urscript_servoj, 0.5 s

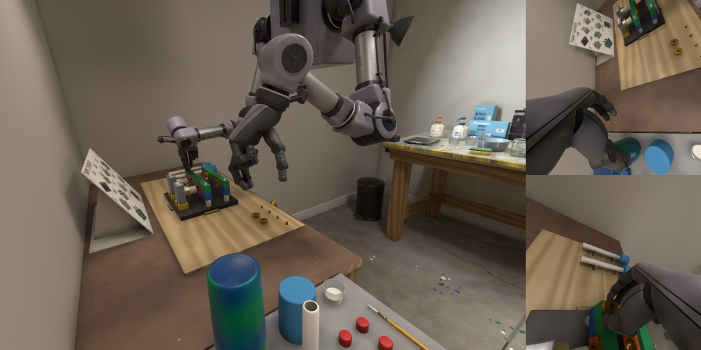R joints 10 4 77 -29 -105 116, 401 -406 141, 1 -1 -100, -51 -86 0, 22, tips 15 28 124, 22 65 126, 5 65 125, -12 43 56, -28 40 51. L joints 9 20 119 31 -103 -49, 450 342 298, 4 38 -93, -52 80 30, 65, tips 15 -7 125, 24 -86 125, 5 -87 125, -11 -40 66, -27 -37 60. Torso joints 796. Base. Camera 697 741 466, -50 -81 -32, -84 54 -5
servoj([0.1802, 0.0715, 1.3423, -0.5062, -1.8286, 2.0312]) # right
rq_move(196) # right
set_thumb([0.015, 0.028, 0.124]) # right
set_index([0.022, 0.065, 0.126]) # right
set_middle([0.005, 0.065, 0.125]) # right
set_ring([-0.012, 0.043, 0.056]) # right
set_little([-0.028, 0.040, 0.051]) # right
servoj([0.1488, 0.3517, 2.0715, 0.5392, -1.7944, -0.8589]) # left
rq_move(83) # left
set_thumb([0.015, -0.007, 0.125]) # left
set_index([0.024, -0.086, 0.125]) # left
set_middle([0.005, -0.087, 0.125]) # left
set_ring([-0.011, -0.040, 0.066]) # left
set_little([-0.027, -0.037, 0.060]) # left
set_torso([0.796])
set_base([0.000, 0.000, 0.0000])

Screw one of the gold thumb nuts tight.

servoj([0.1004, 0.0631, 1.4322, -0.5682, -1.6935, 1.8039]) # right
rq_move(178) # right
set_thumb([0.015, 0.024, 0.124]) # right
set_index([0.022, 0.070, 0.126]) # right
set_middle([0.005, 0.069, 0.125]) # right
set_ring([-0.012, 0.042, 0.056]) # right
set_little([-0.027, 0.040, 0.051]) # right
servoj([0.1495, 0.3528, 2.0710, 0.5412, -1.7947, -0.8577]) # left
set_thumb([0.015, -0.007, 0.124]) # left
set_index([0.024, -0.086, 0.126]) # left
set_middle([0.005, -0.088, 0.125]) # left
set_ring([-0.011, -0.040, 0.065]) # left
set_base([0.000, 0.000, 0.0001])
